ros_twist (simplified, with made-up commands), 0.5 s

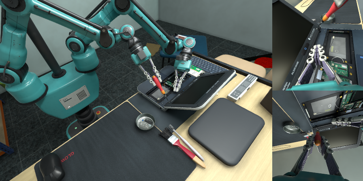R 513 321 148, 69 1 -72, 30 91 30, 20. L 566 421 51, 34 -75 -57, -91 -41 0, 0. Camera 876 -50 620, -58 40 -71, 65 75 -11

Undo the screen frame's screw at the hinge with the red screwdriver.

right_twist: {linear: {x: 0.000, y: -0.001, z: 0.001}, angular: {x: 0.32, y: 0.00, z: -0.32}}
right_gripper: {position: 0.000}
left_twist: {linear: {x: 0.000, y: 0.000, z: 0.000}, angular: {x: 0.00, y: 0.00, z: 0.00}}
left_gripper: {position: 0.000}
